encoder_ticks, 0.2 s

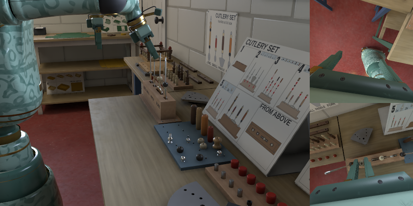R joints 102 14 -96 92 95 -96 -70, 569 -15 191, 46 0 -89, 0 -100 0, 17. L joints 134 69 -127 127 -111 96 -156, 387 317 190, 0 0 -100, 0 -100 0, 110. Torso joints 302. Base. Camera 295 -1134 402, 22 92 -33, 97 -24 -1
3213,2208,959,3097,3129,959,1253,17,3577,2836,598,3489,780,3141,269,110,302,0,0,2048

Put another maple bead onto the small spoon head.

3209,2207,957,3095,3123,962,1252,0,3577,2836,598,3489,780,3141,269,110,302,0,0,2048
